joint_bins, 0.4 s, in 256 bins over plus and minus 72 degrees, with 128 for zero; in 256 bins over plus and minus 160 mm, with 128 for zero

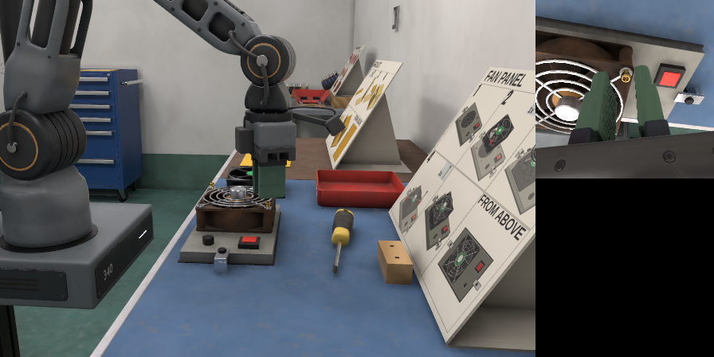R joints 7 10 115 0 54 -29, 443 -47 88, 0 0 -100, 37 -93 0, 20. Torso joints 398. Base. Camera 503 -768 288, -8 97 -25, 100 9 1

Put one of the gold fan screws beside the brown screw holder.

128 128 129 128 127 130 45 128 128 128 128
